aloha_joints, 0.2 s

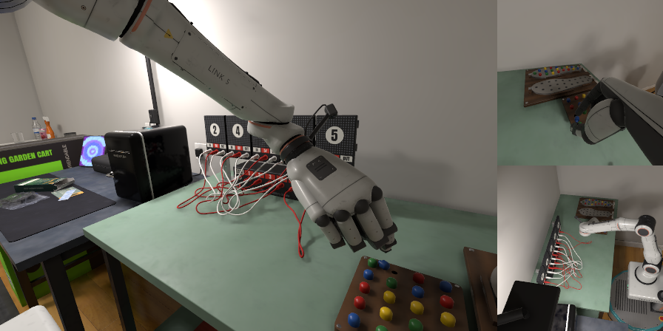R joints 14 16 107 -77 79 132, 556 -335 843, 33 -35 -88, -67 -74 5, 8, tips 21 46 177, 24 87 178, 7 62 105, -14 57 94, -31 56 85. Torso joints 328. Base. Camera 131 -386 1097, 77 58 -28, 59 -81 -6
[0.246, 0.282, 1.864, -1.337, 1.375, 2.307, 0.06, 0.021, 0.046, 0.177, 0.024, 0.087, 0.178, 0.007, 0.062, 0.105, -0.014, 0.057, 0.094, -0.031, 0.056, 0.085, 0.328, 0.000, 0.000, 0.000]

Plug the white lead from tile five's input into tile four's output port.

[0.281, 0.237, 1.895, -1.295, 1.274, 2.185, 0.06, 0.022, 0.045, 0.177, 0.025, 0.088, 0.178, 0.007, 0.062, 0.105, -0.014, 0.057, 0.095, -0.030, 0.056, 0.085, 0.328, 0.000, 0.000, 0.000]
